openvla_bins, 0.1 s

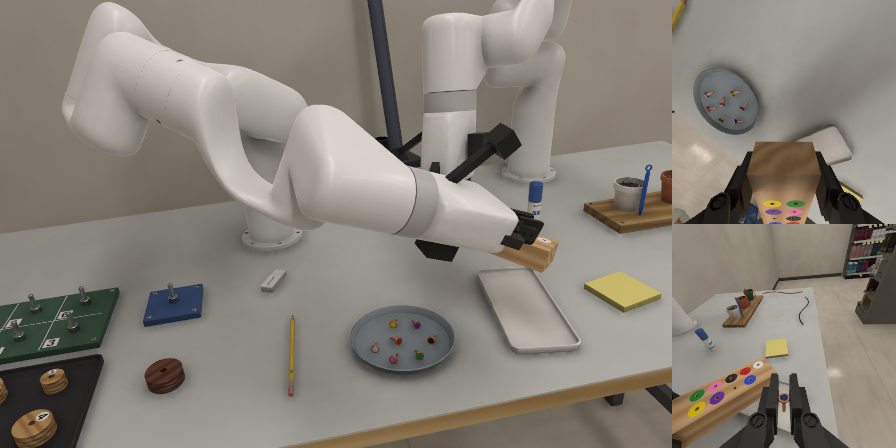R 221 2 631, 89 16 44, 31 49 -82, 11. L 175 -18 789, 6 97 22, 58 -21 79, 56. Camera 482, -8 -90 -43

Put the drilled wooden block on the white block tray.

131 125 136 132 119 116 0 129 127 126 129 138 135 97
